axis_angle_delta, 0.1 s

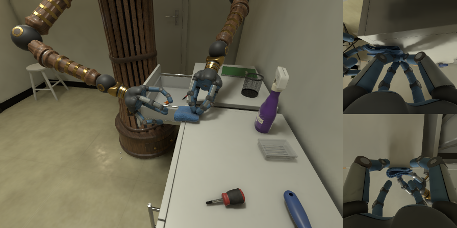R 674 -202 807, 72 61 -34, -28 70 66, 81, tips 0 -50 179, 50 0 179, 0 50 179, -50 0 179. L 780 -107 835, 35 -67 -66, 37 75 -56, 8, tips 0 14 178, 12 0 178, 0 -14 178, -14 0 178. Camera 1188 -504 1223, -67 45 -59, 56 83 -1

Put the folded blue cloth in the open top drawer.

right position: 0.2 0.6 0.0; rotation: 0.75 -0.57 0.33 1.5; gripper: 8.3; thumb: 0.0 -0.2 -0.1; index: 0.2 0.0 0.0; middle: 0.0 0.2 -0.1; ring: -0.3 0.0 0.0
left position: 0.0 0.0 -0.1; rotation: 0.29 -0.94 -0.18 0.1; gripper: 0.8; thumb: 0.0 0.0 0.0; index: 0.1 0.1 0.0; middle: 0.0 0.1 0.0; ring: 0.1 0.0 0.0
